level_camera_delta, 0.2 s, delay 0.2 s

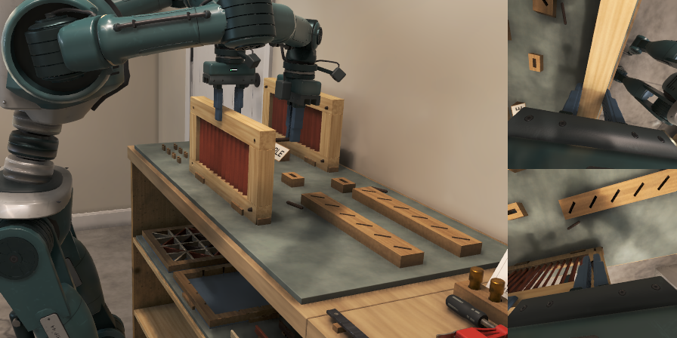R 94 291 1288, -4 100 -2, 42 0 -91, 7. L -48 280 1427, 0 100 -1, -91 0 -42, 35. Base. Camera 484, 1 27 96, 100 -4 0

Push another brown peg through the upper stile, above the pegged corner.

R497500498500500500494 L500500500500500500465
